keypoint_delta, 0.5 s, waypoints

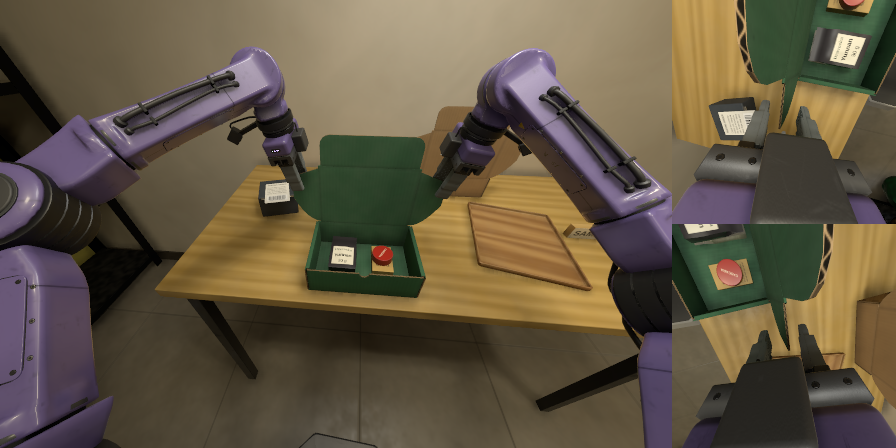R 239 258 445, -15 96 22, 11 -21 97, 40. L -87 258 476, 19 96 18, -10 20 -97, 40. Base. Head 9 40. Camera 460, 0 64 77, 100 0 0

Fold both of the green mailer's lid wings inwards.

R500501500 L500502500501499500501499500
